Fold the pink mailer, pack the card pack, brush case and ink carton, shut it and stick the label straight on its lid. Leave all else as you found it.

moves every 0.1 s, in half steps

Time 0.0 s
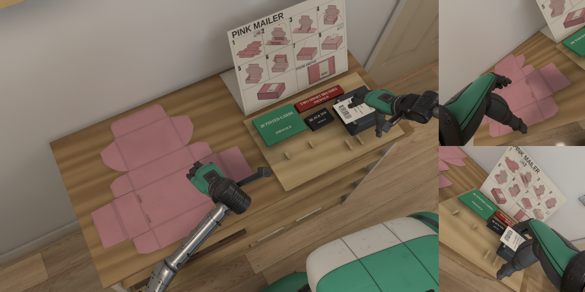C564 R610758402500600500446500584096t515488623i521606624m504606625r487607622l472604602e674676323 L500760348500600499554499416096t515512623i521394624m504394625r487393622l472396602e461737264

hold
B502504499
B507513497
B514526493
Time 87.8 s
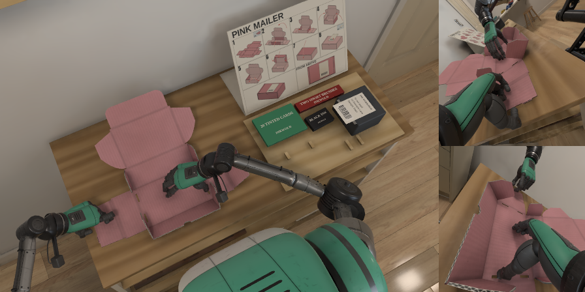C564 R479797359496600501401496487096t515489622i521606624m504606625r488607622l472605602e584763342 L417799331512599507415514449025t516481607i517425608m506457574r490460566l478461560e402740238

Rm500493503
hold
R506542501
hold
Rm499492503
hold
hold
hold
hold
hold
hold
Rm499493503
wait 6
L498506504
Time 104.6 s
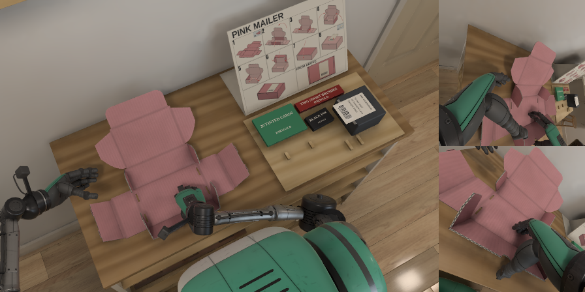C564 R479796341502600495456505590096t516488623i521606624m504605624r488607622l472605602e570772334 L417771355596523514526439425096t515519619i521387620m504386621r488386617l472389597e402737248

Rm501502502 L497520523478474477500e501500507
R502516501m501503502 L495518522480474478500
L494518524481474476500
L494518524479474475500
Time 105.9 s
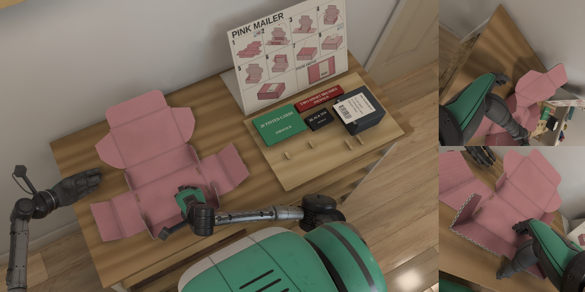C564 R480796341501600496456504590096t516488623i521606624m504605626r488607622l472605602e570772334 L416775362592504539525417451096t515519619i521387620m504386621r488386617l472389597e403739251

Rm501507500
hold
Rm501507499
hold
Rm501508499
hold
hold
hold
hold
Rm501508500
hold
hold
hold
Rm501509499
hold
hold
hold
Rm501509500
hold
hold
hold
R501516503491498495500
hold
hold
Rm501509499
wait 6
R498518504
R498520504491498495500
R500520504489498494500t499502501i500497501m501506499r500497500l500498501
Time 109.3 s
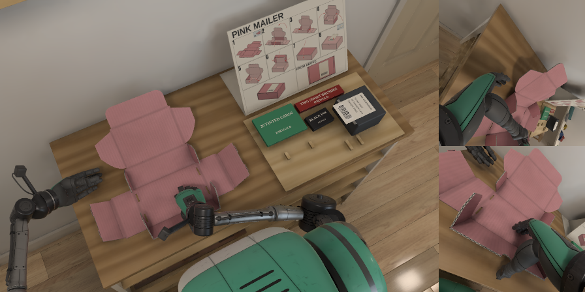C564 R480796341502600496456504590096t516488623i521606624m504606625r488607622l472605602e570772334 L416775362592504539525417451096t515519619i521387620m504386621r488386617l472389597e403739250

R502522505
R502524508489498494500t500505501i500495501m501502500
R502522508488498493500t500501501i500497501m500499501r500495500l500497502
R499520511484498492500t500507502i500497501m500497501r500493500l501495503
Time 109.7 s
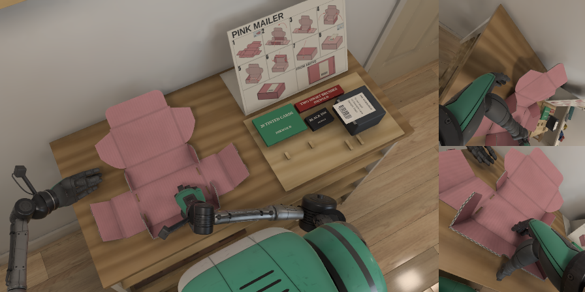C564 R480796342502600495456506589096t515486622i521601625m504605624r488603622l472602603e570772335 L416775362592504539525417451096t515519619i521387620m504386621r488386617l472389597e403739250

R497520514481500490500t500513504i500495501m500496502
R496520516477500488500t500516504i500494501m500496502
R496520516475500487500t500515504
R497522514474500486500
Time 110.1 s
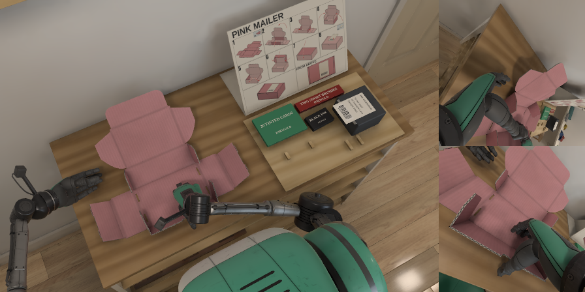C564 R479795343506599486456515588089t515494625i521596626m503600624r488597622l473598606e567771336 L416775362592504539525417451096t515519619i521387620m504386621r488386617l472389597e403739250

R497524514472500485500
R497524514472500485500
R497526514473498483500
R497526514473498483500
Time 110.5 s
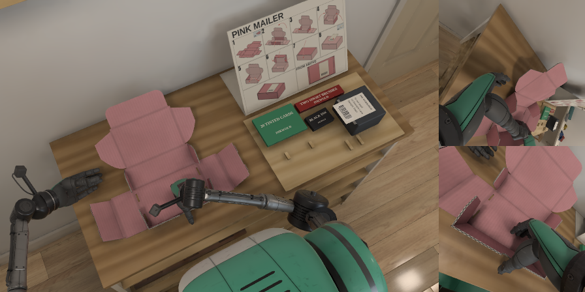C564 R478793345511596474457528586081t515497626i520591627m503595625r488597622l473598606e563770337 L417775362592504539525417451096t515519619i521387620m504386621r488386617l472389597e403739250

R498526512471500482500t500510501i500499499m501501500r500495500l500496502
R498526512471500482500
R499524511471498482500t500508500i500501499m500502500r500495500
R501524507473498483500t500508500i500500499m500501501r500495500l500496502
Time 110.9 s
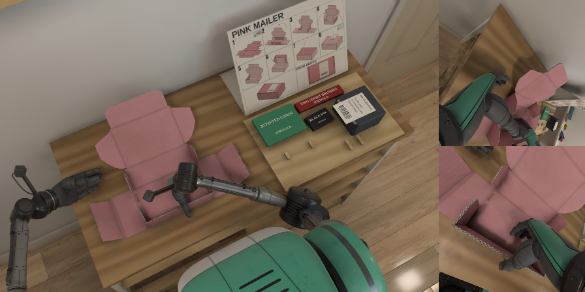C564 R476793348517591462459542581067t516504626i521585626m504589625r488592622l472594608e558768338 L416776362592504539525417451096t515519619i521387620m504386621r488386617l472389597e403739250

R501522507473498483500t500508499i500500499m500501501r500494500l500495502
R502522505474498484500t500509499i500499500m500501501r500494500l500494501
R504522502479500489500t500509499i500499500m500500501r499494500l500494501
hold
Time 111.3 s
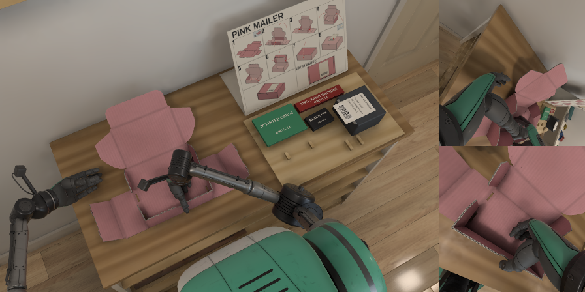C564 R476793350523585453462553576061t516506625i521580625m504584624r488585622l473586609e553767339 L416775362592504539525417451096t515519619i521387620m504386621r488386617l472389597e403739250

Rr500498500l500499500
Rt499509500
hold
L512506507496500498500
L541514513489500494500
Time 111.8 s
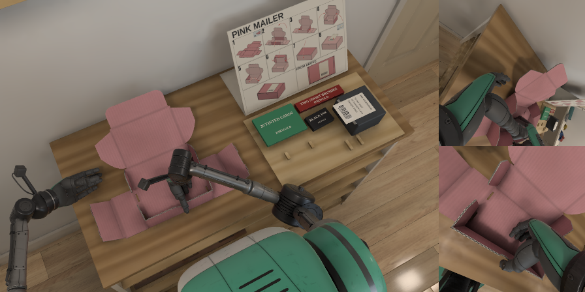C564 R476793349523585452462553576059t516507625i521579625m504582623r488583622l472585609e553767339 L417776363592504539525416451096t515519619i521387620m504386621r488386617l472389597e403739251

L562516519487500495500
L566512526
L559504529500500500500
L556502530e504500518
